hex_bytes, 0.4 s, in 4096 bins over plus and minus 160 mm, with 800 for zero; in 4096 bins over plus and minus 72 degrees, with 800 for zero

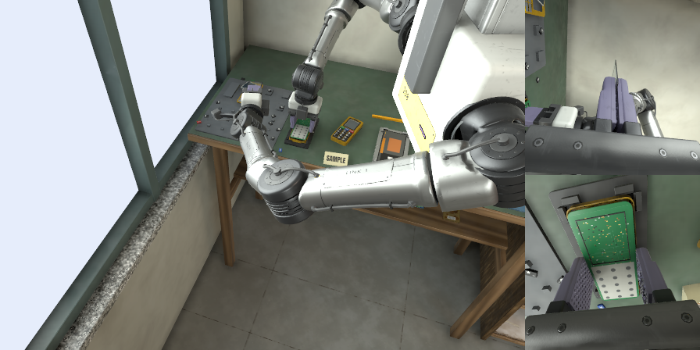R 142 894 1033, 0 100 0, 95 0 -32, 51. L -15 742 1003, 8 -1 100, -1 -100 -1, 1. Base. Camera 1787, 1 74 67, 100 -1 0

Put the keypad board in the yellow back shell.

7FD80182C800800800836800800800800800800FFF800800800
